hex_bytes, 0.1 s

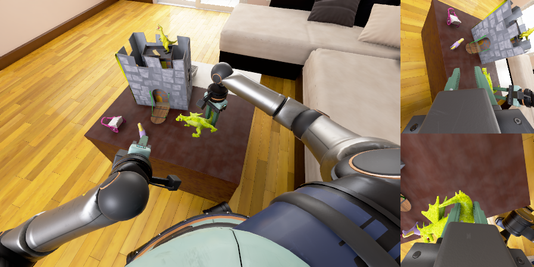R 41 541 438, -11 99 -2, 66 6 -75, 24. L -158 396 238, -21 63 74, 34 -67 66, 30. Camera 1109, 0 82 58, 100 0 0

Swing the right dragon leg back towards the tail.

85F7F084F87587B772FF78057FC8027FC80280B9ED
